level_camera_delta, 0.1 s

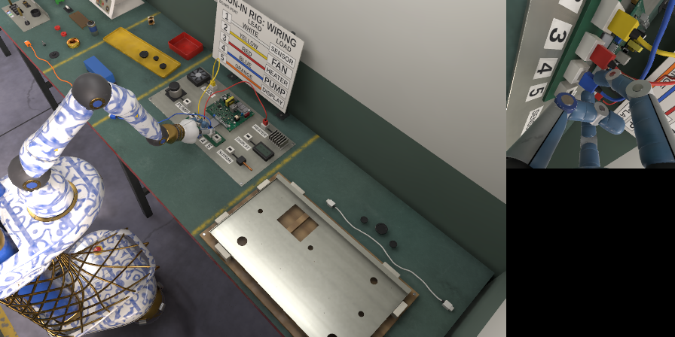R -174 1249 1017, 60 57 57, 42 -82 39, 23, tips 0 28 103, 16 4 147, -14 3 147. Base. Camera 2118, 0 83 56, 100 0 0

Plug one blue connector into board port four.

R500504500500500500485t500500500i483495492m516496493 B500500500
